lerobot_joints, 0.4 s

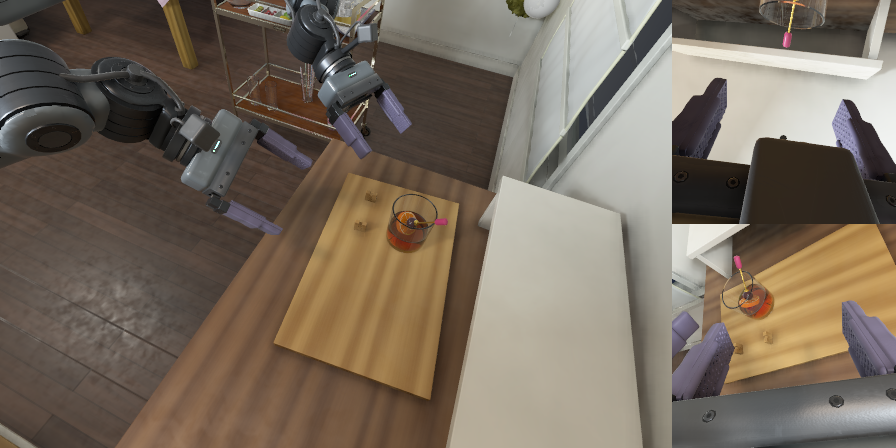R joints 45 44 -42 111 -51 -46 -62, 623 -165 227, 78 25 -57, 4 -94 -35, 93. L joints 66 32 -76 92 -22 -41 -94, 697 38 208, 82 -33 -47, 38 93 0, 94. Torso joints 447. Camera 791 -435 582, -19 57 -80, 91 40 6
{"right_j1.pos": 45.4, "right_j2.pos": 44.0, "right_j3.pos": -41.7, "right_j4.pos": 111.4, "right_j5.pos": -51.3, "right_j6.pos": -46.4, "right_j7.pos": -62.4, "right_grip.pos": 99, "left_j1.pos": 65.8, "left_j2.pos": 31.8, "left_j3.pos": -75.7, "left_j4.pos": 92.5, "left_j5.pos": -21.6, "left_j6.pos": -40.7, "left_j7.pos": -93.8, "left_grip.pos": 100, "t1.pos": 447.2}

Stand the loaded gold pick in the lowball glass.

{"done": true}
